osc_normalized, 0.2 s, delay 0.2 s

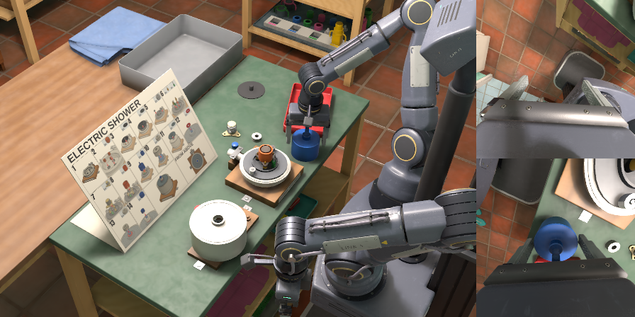R 369 -169 52, 0 0 -100, 87 49 0, 92. L 129 370 113, 0 0 -100, 42 -91 0, 110. Base. Camera -177 1031 1277, 39 -59 -71, -84 -55 0

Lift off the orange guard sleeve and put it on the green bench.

[-0.005, 0.002, 0.146, 0.000, 0.003, -0.016, -0.67, 0.000, 0.000, 0.000, 0.000, 0.000, 0.000, -1.00, 0.000, 0.000, 0.000]
